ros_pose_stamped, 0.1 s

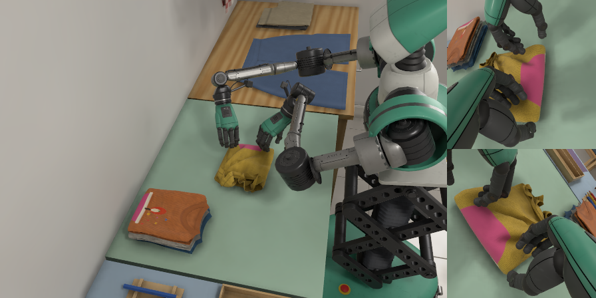R 562 -39 58, 1 1 -100, -45 89 0, 36, tips 15 21 124, 21 72 125, 4 72 125, -13 73 121, -27 75 109. L 423 -49 57, -1 -1 -100, -84 -54 1, 36, tips 15 -21 124, 21 -72 125, 4 -72 125, -13 -73 122, -28 -75 109. Base. Camera 267 1043 1067, 21 -70 -68, -97 -24 -6
right_pose: {position: {x: 0.5616, y: -0.0390, z: 0.0577}, orientation: {x: -0.232, y: 0.973, z: 0.002, w: 0.004}}
right_gripper: {position: 0.0361}
right_thumb: {thumb_x: 0.0151, thumb_y: 0.0211, thumb_z: 0.1244}
right_index: {index_x: 0.0205, index_y: 0.0721, index_z: 0.1254}
right_middle: {middle_x: 0.0040, middle_y: 0.0725, middle_z: 0.1250}
right_ring: {ring_x: -0.0125, ring_y: 0.0725, ring_z: 0.1212}
right_little: {little_x: -0.0275, little_y: 0.0752, little_z: 0.1095}
left_pose: {position: {x: 0.4234, y: -0.0491, z: 0.0566}, orientation: {x: 0.878, y: -0.479, z: -0.001, w: 0.005}}
left_gripper: {position: 0.0361}
left_thumb: {thumb_x: 0.0151, thumb_y: -0.0212, thumb_z: 0.1242}
left_index: {index_x: 0.0209, index_y: -0.0722, index_z: 0.1251}
left_middle: {middle_x: 0.0038, middle_y: -0.0723, middle_z: 0.1249}
left_ring: {ring_x: -0.0126, ring_y: -0.0725, ring_z: 0.1218}
left_little: {little_x: -0.0277, little_y: -0.0747, little_z: 0.1090}
base: {forward: 0.0000, left: 0.0000, turn_left: 0.000}

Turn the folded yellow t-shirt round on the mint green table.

right_pose: {position: {x: 0.5618, y: -0.0391, z: 0.0513}, orientation: {x: -0.236, y: 0.972, z: 0.002, w: 0.004}}
right_gripper: {position: 0.0360}
right_thumb: {thumb_x: 0.0149, thumb_y: 0.0204, thumb_z: 0.1244}
right_index: {index_x: 0.0205, index_y: 0.0720, index_z: 0.1255}
right_middle: {middle_x: 0.0040, middle_y: 0.0724, middle_z: 0.1250}
right_ring: {ring_x: -0.0126, ring_y: 0.0724, ring_z: 0.1212}
right_little: {little_x: -0.0270, little_y: 0.0758, little_z: 0.1090}
left_pose: {position: {x: 0.4236, y: -0.0481, z: 0.0492}, orientation: {x: 0.878, y: -0.479, z: -0.001, w: 0.005}}
left_gripper: {position: 0.0365}
left_thumb: {thumb_x: 0.0149, thumb_y: -0.0213, thumb_z: 0.1242}
left_index: {index_x: 0.0209, index_y: -0.0721, index_z: 0.1251}
left_middle: {middle_x: 0.0038, middle_y: -0.0723, middle_z: 0.1248}
left_ring: {ring_x: -0.0125, ring_y: -0.0733, ring_z: 0.1216}
left_little: {little_x: -0.0282, little_y: -0.0751, little_z: 0.1093}
